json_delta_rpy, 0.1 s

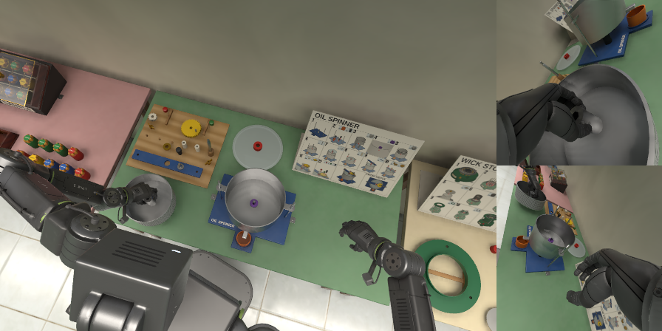R 424 -328 1148, 0 0 -100, 49 87 0, 28, tips 13 19 104, 18 60 106, 3 60 105, -11 60 102, -23 62 92. L 248 340 896, 0 0 -100, -91 41 0, 22, tips 14 -21 104, 20 -56 105, 5 -56 105, -8 -34 48, -18 -35 43. Base. Camera 159 -107 2055, 33 15 -93, 50 -86 3

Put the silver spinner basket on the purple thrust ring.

{"left": {"position": {"x": 6.8, "y": -3.5, "z": 21.1}, "grip": 0.10}}
